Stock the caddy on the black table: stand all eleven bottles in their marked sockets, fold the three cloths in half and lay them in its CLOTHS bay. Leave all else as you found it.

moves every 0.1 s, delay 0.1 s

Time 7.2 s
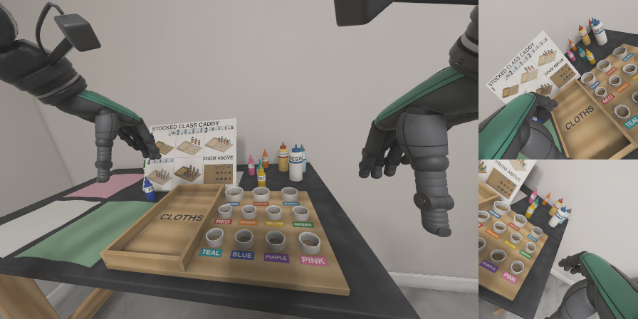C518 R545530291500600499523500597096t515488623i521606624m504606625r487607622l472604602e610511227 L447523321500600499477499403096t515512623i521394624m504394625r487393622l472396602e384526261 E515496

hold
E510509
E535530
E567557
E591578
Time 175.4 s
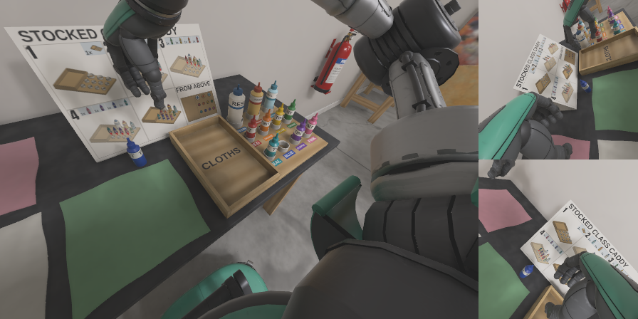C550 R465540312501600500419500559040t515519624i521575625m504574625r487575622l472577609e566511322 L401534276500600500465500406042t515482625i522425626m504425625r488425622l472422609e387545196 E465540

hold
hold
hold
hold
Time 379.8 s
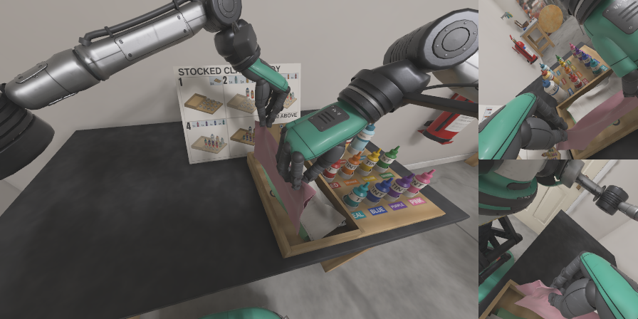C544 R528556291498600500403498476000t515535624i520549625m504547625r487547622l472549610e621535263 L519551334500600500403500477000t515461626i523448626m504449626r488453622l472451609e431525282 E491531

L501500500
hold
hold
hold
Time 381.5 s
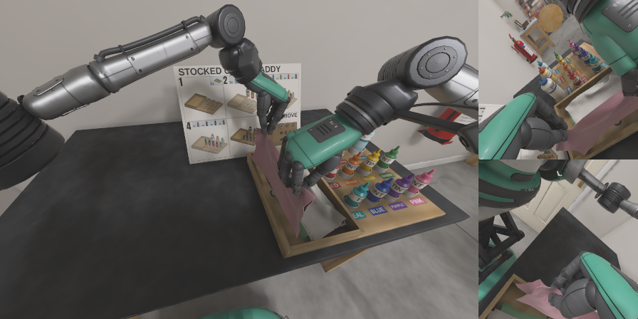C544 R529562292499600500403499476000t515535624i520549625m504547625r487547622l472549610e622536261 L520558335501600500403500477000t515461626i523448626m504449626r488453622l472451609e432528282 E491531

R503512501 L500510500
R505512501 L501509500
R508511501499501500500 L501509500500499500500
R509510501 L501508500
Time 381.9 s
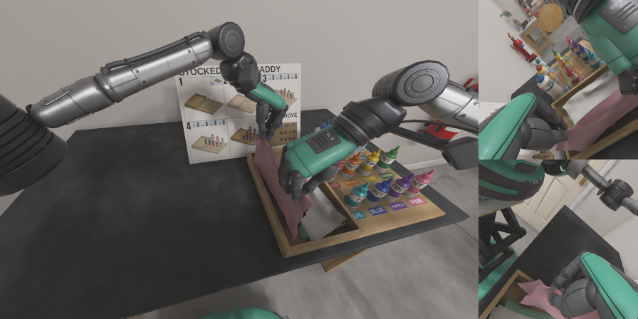C544 R531567292498600500403499476000t515535624i520549625m504547625r487547622l472549610e623536259 L521562335501600500403501476000t515461626i523448626m504449626r488453622l472451609e431531282 E491531

R508508501500500499500 L501505500
R506505501 L501503500
R503503501
R501501500
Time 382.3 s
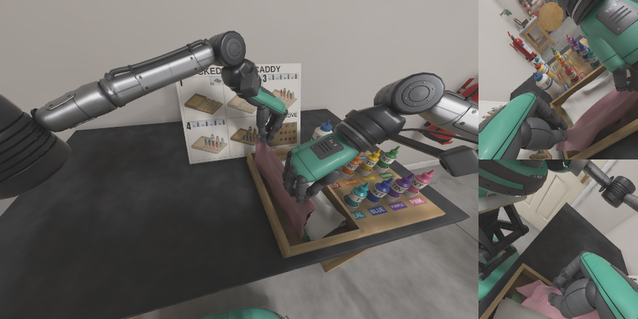C544 R534570293499600500403499476000t515535624i520549625m504547625r487547622l472549610e625536256 L521564335500600500403500476000t515461626i523448626m504449626r488453622l472451609e431532282 E491531

hold
hold
hold
hold
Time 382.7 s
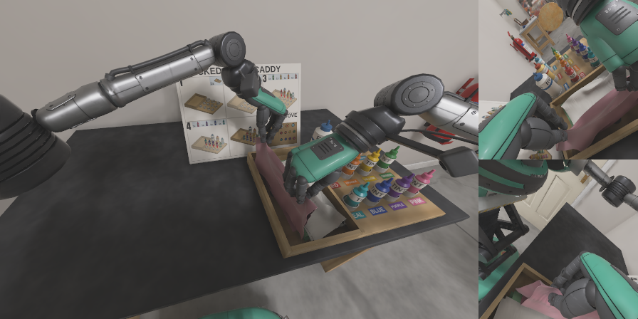C544 R534570293499600500403499476000t515535624i520549625m504547625r487547622l472549610e625536256 L521564335500600500403500476000t515461626i523448626m504449626r488453622l472451609e431532282 E491531

R497499499 L500499499
R494498499500500501500 L500498499500501500500
R492497499 L499498499
R491498499
R490500498
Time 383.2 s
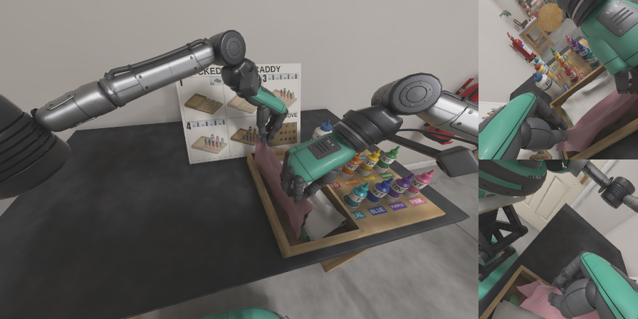C544 R532570293498600500403498476000t515535624i520549625m504547625r487547622l472549610e624537257 L521564335501600500403500477000t515461626i523448626m504449626r488453622l472451609e431532282 E491531

R491501498 L499500500
R494501499
hold
L500500499
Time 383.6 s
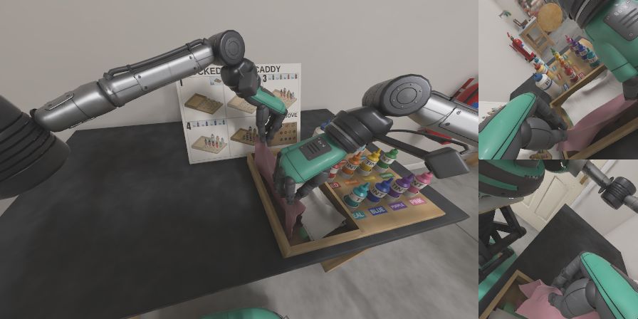C544 R528570292498600500403498476000t515535624i520549625m504547625r487547622l472549610e623538260 L521564335500600500403500477000t515461626i523448626m504449626r488453622l472451609e431532282 E491531

hold
hold
hold
hold
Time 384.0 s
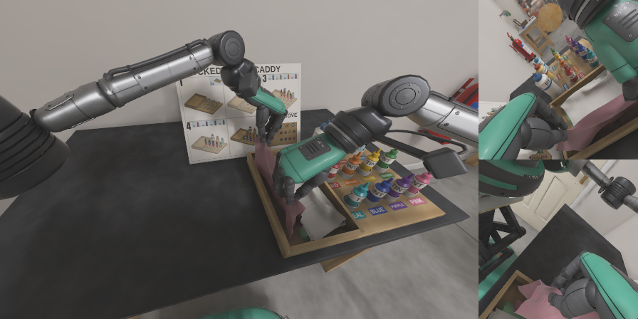C544 R528570292498600500403498476000t515535624i520549625m504547625r487547622l472549610e623538260 L521564335500600500403500477000t515461626i523448626m504449626r488453622l472451609e431532282 E491531

hold
R502502500 L503501501500500499500e501497500
R503505500 L507503502501500499500
R504507500501500500500 L510505502502500499500
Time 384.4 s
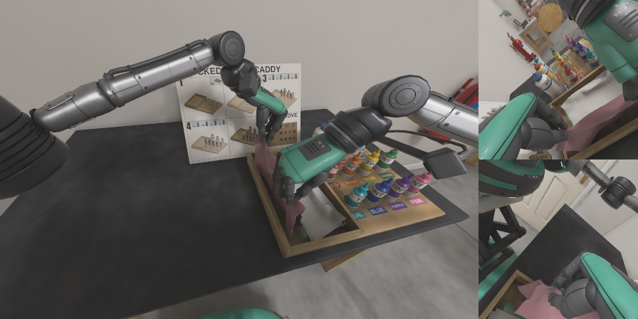C544 R528570292498600500403498476000t515535624i520549625m504547625r487547622l472549610e623538260 L521564335501600500403501477000t515461626i523448626m504449626r488453622l472451609e431532282 E491531

R506507501 L511507502503500498500
R506507501 L511509503503500498500
R506507502 L510510503503500498500
R507507503 L510509503
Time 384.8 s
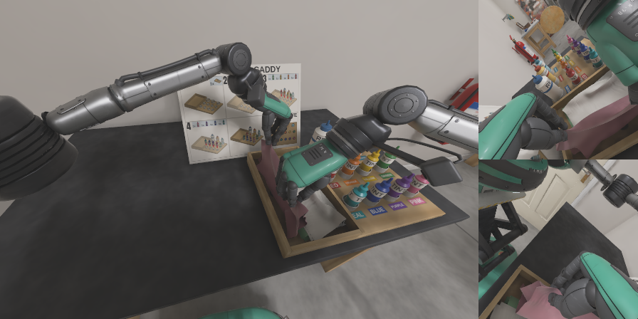C544 R531574293498600501403498476000t515535624i520549625m504547625r487547622l472549610e624537257 L526567336503600503403504477000t515461626i523448626m504449626r488453622l472451609e433533283 E491531

R507507503 L511509503503500499500
R508507502 L511509503503500498500
R509506502 L510509503503500498500
R509506503 L510510503503500498500
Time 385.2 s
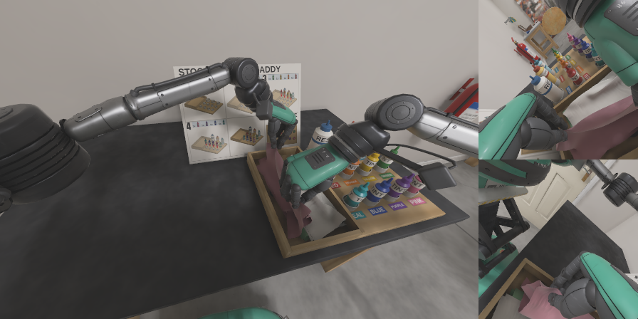C544 R534577294498600501403498476000t515535624i520549625m504547625r487547622l472549610e625537255 L530572338505600507403507477000t515461626i523448626m504449626r488453622l472451609e436535283 E491531

R509506503500500499500 L510509503503500498500
R508506503 L508508503503500498500
R506504502 L507507502
R504502501
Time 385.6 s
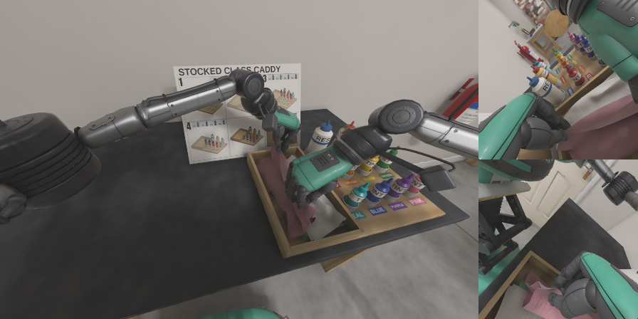C544 R537580296499600501403499476000t515535624i520549625m504547625r487547622l472549610e626537252 L535576339508599511403511477000t515461626i523448626m504449626r488453622l472451609e438538284 E491531

hold
hold
hold
hold
R502501501 L503502501501500500500
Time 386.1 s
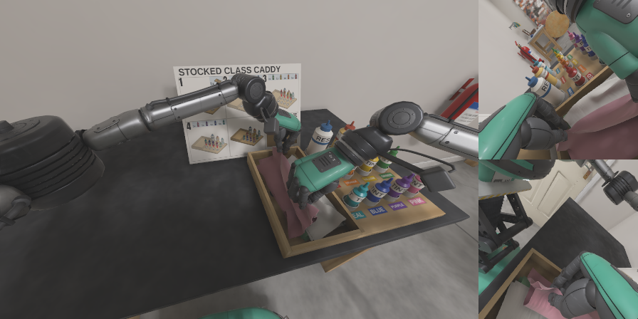C544 R539580296499600501403499476000t515535624i520549625m504547625r487547622l472549610e626537252 L536577340508599512403511477000t515461626i523448626m504449626r488453622l472451609e439539284 E491531

R504503502 L507505502502500499500
R507505502 L510508502503500499500
R508505503 L510509503503500499500
R509505503499499500500 L511508503503500499500
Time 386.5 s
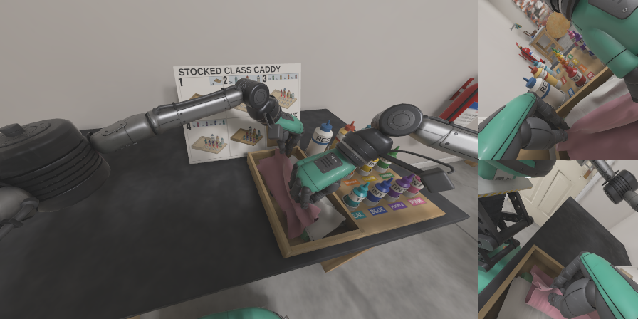C544 R541582297499600501403499476000t515535624i520549625m504547625r487547622l472549610e626536251 L539579341509598515403513478000t515461626i523448626m504449626r488453622l472451609e441540284 E491531

R509505503 L511508504503501499500
R509505503 L511508504503501499500
R509504503 L512507503503500499500
R510504503 L512507503503500499500e510500500
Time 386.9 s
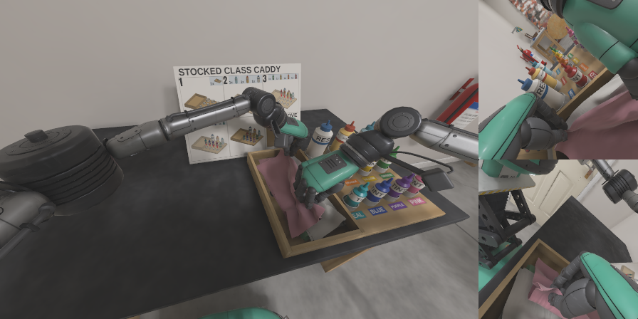C544 R545584298499600500403499475000t515535624i520549625m504547625r487547622l472549610e627536249 L544583342511598519403515479000t515461626i523448626m504449626r488453622l472451609e445542284 E491531

R510504503 L512506503502500498500
R508503503 L509504503502500498500
R505502502 L507504502
hold
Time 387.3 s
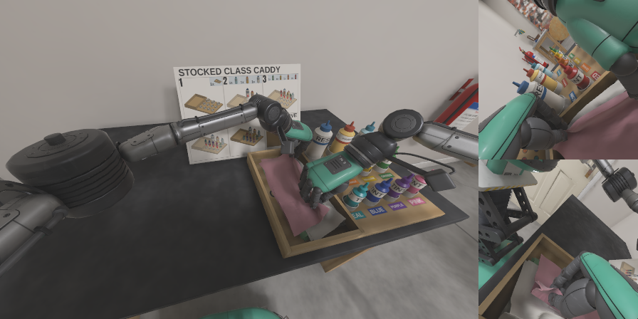C544 R548586300499600500403499475000t515535624i520549625m504547625r487547622l472549610e627535248 L548586344513597522404517480000t515461626i523448626m504449626r488453622l472451609e449543284 E491531

R501500500
hold
hold
R500499500501501500500 L500499500
R500498500501501499500t501513496i500495498m500500499r500504500l500503500 L500498500t501483494i498505498m500503498r500496500l499496500
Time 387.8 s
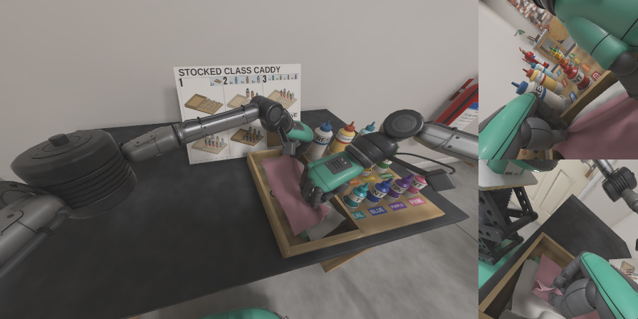C544 R549586300499600500403499476000t515535624i520549625m504547625r487547622l472549610e627535248 L549586344513597522404518480000t515461626i523448626m504449626r488453622l472451609e450543284 E491531

R500496500501500496500t500504498i501507501m500509500r500509500l499508500 L500496500t500497497i498497499m500495499r500490501l499492500
R501495500502500494500t500498500i501511500m500513500r500513501l500513500 L500495499t500506498i499490500m500490500r500487501l500487500
R503494500502500492500t500495501i500513501m500511500r500507499 L500493499t500508499i499490499m500489500r500493499
R505494500502500491500i500508500m500508500r500507500 L499491498t500509500i500492499r500493499l500493500
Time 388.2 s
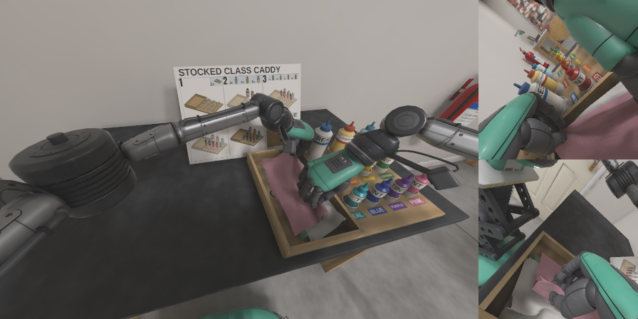C544 R549585300505600502403506476006t515535624i521557625m504557625r487557622l472560610e627535248 L549584344513597522404517480006t515463624i521442626m504442625r488442622l472440609e450543284 E491531

R507495501502500492500t500498500l500503500 L498490498t500504500i500497500m500497500l501496500
R509498501502500493500i500500499 L498490498498500500500e498491501
R510500501501500495500i500499500r500501500 L498491497m500501500e498489501
R511501501500500497500 L498492497498500499500e497490501
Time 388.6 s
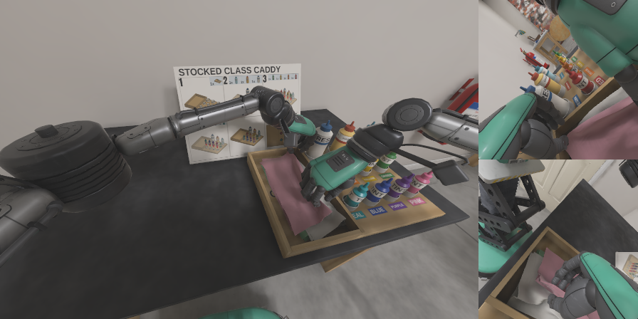C544 R553583301517598505404517477015t515532624i521562625m504562625r487562622l472564610e627535249 L548580343513597521404517479017t515469624i521437626m504437625r488437621l473435609e449540284 E491531

R510502501m500499500 L499494498
R508503500 L499496498
R505502500 L500498499
hold
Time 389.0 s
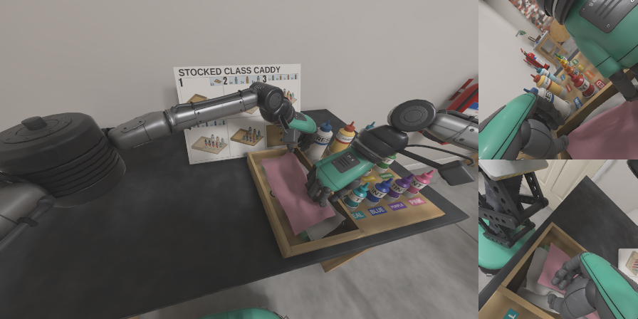C544 R557584301518598505405519477014t515532624i521562626m504562625r487562622l472564610e627535247 L548578342514597519404518479017t515469624i521437626m504438625r488437621l473435609e447538284 E491531

hold
hold
R499496499 L499496499499500500500
R498492499500500501500 L497492498498500501500
R497487499500500502500 L496488498498500501500
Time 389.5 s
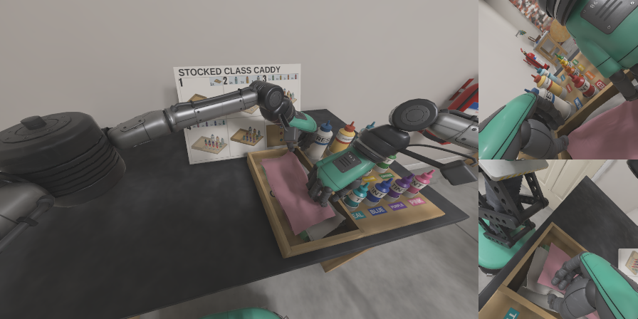C544 R557583301518598505405519477014t515532624i521562626m504562625r487562622l472564610e628534247 L548577342514597518404517479017t515469624i521437626m504438625r488437621l473435609e448537284 E491531

R497485499500500503500 L496486498498500501500
R497486499 L496487498498500502500
R497488498499500502500 L496489498498500502500
R498493499 L498493498
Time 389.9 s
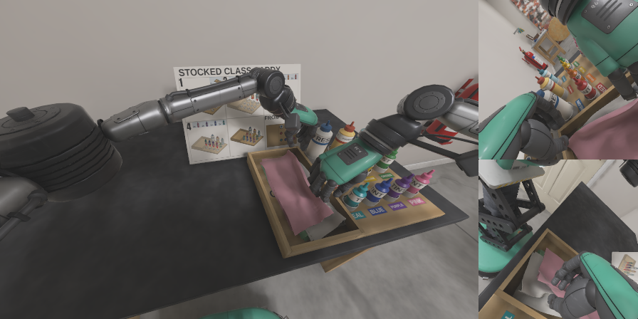C544 R556578301515599505404516477014t515532624i521562626m504562625r487562622l472564610e628534247 L546572341511598515403514479017t515469624i521437626m504438625r488437621l473435609e447535284 E491531

hold
hold
hold
hold
R498500498500500502500t500504501i500494500m500496501r500494500l501494500 L500505496497499501500t500496500i500506500m500505500r500505500l500505500
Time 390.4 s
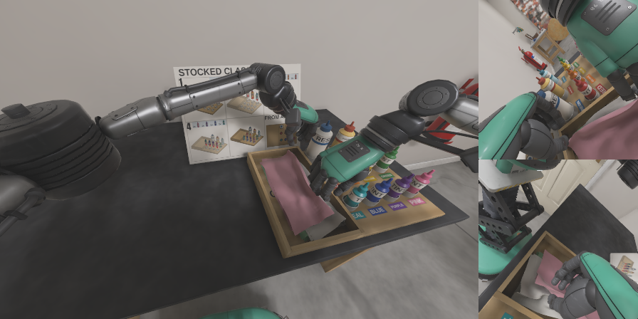C544 R555577301514599504404515477014t515532624i521562626m504562625r487562622l472564610e628534247 L545571341511598515403514479017t515469624i521437626m504438625r488437621l473435609e447534284 E491531

R496501496499500504500 L500510492495499502500
R495503494499499505500t500504500i500494500m500495500r500494500l500494500 L501514488494499503500t500496501i500507500m500506500r500505500l500505500
R494504494499499505500t500506499i500494499m500494499r500494500l500494500 L502516487495500503500t500496500i500507499m500506499r500505500l500505500
R496506494499500503500t499506500i500494500m500494500r500495500l500495500 L502518488495500503500t500495500i500507500m500506500r500505500l500505500e502503500
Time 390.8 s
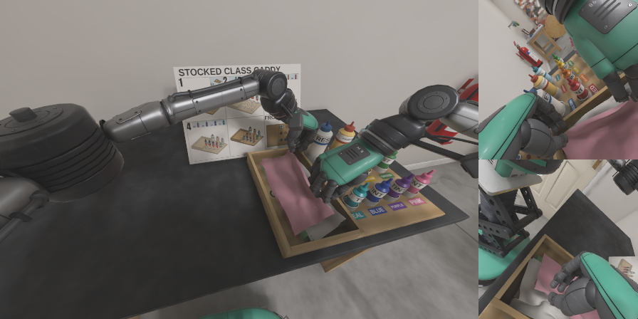C544 R554578299508600503403509476004t516536625i521555626m504556626r487555622l472557610e628533246 L546575337508599508403509476006t515465625i521444626m504444626r488443622l473441609e448535284 E491531

R497508495499500502500m500495500 L502518489495500502500t500494500m500505500r500505500l500505500
R501510497500500502500t500503500i500499500m500499500 L503517492496500501500t500495500r500504500l500504500
R504511499500500503500t501506498i500496499m500497499 L503516494497500501500t500498499i500502499
R506513500t501510496i499494497m500497498 L504514497498500501500t501493497i499504498m500502499
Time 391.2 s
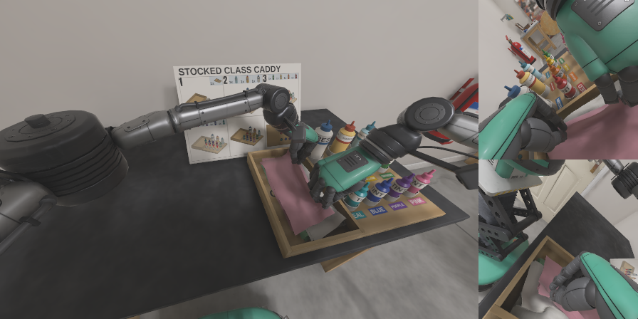C544 R553581297505600502403505476000t515541625i521552626m504551625r487551622l472553610e628533243 L547583333505600501403505476000t515460625i521449626m504450625r487449622l472447609e449537284 E491531

R506514501t502517493i499488496m501495498r500496500l500496500 L504512499
R506514501t502517493 L503511500t501495499i500503499m500501500
R505512501 L502509500t501491497i500508498m501503499r500504500l500504500
R503509501m500496498 L501507500t502484494i499512496m501504498
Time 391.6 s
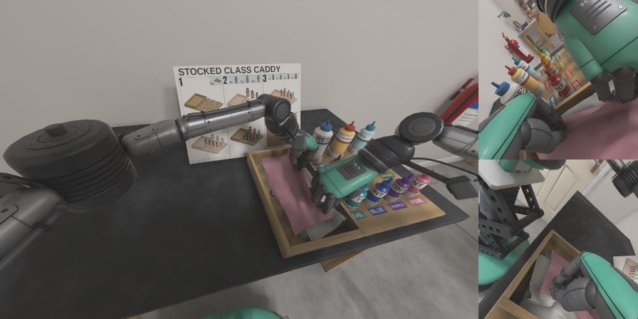C544 R555587298503600502403504476000t515544623i523551626m505550625r487548622l472550610e629532242 L548588332504600500403504476000t515459624i521449626m504451625r487449622l472448609e451540284 E491531

R502506500i497489496 L501505500t502484494m500504498
R501503500 Lt502484494m500504498
R500501500m500496498
Li499511496
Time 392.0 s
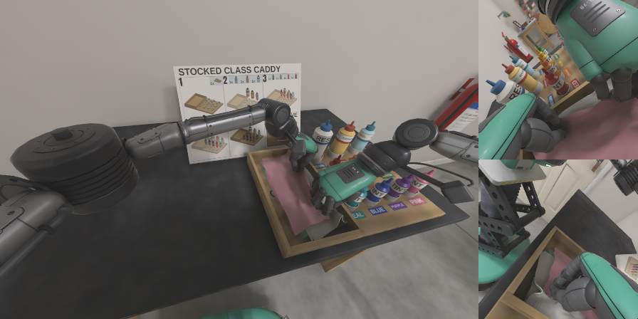C544 R556590298503600502403504476000t514544624i520550626m504549625r487547622l472549610e629532241 L548590332504600500403504476000t514457624i521450625m504451625r487453622l472451609e452541284 E491531

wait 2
L500500500
Lt503484494m500504498
Lm500505498
hold
Li498511495
Li498512495
Li498512495
hold
Lt503484494
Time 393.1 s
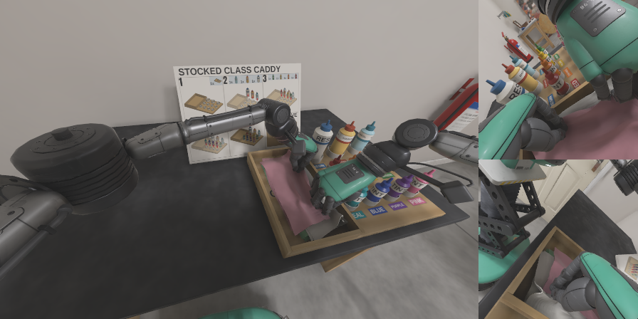C544 R556590298503600502403504476000t514544624i520550626m504549625r487547622l472549610e629532241 L548590332504600500403504476000t514456624i522450626m503452625r487453622l472451609e452541284 E491531

hold
hold
Lm501505498
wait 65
R500497500 L500497500
R500493500 L500493500
R499488500 L499488500500500501500
R499484499499501499500 L498484499
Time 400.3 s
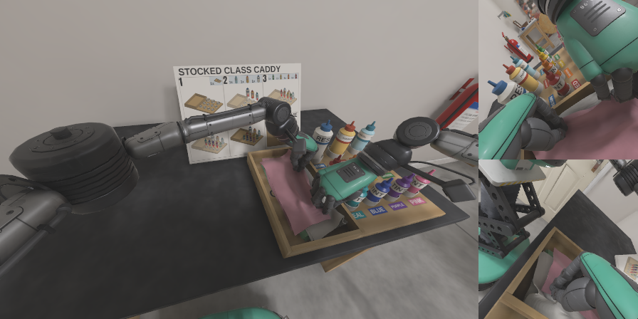C544 R556588298503600502403504476000t514544624i520550626m504549625r487547622l472549610e629532241 L548589332504600500403504476000t514456624i522450626m503452625r487453622l472451609e452540284 E491531

R498483499 L497483499e496488500
R496484498500500500500 L495483499
R494484497 L493484498
R493484497 L493484497
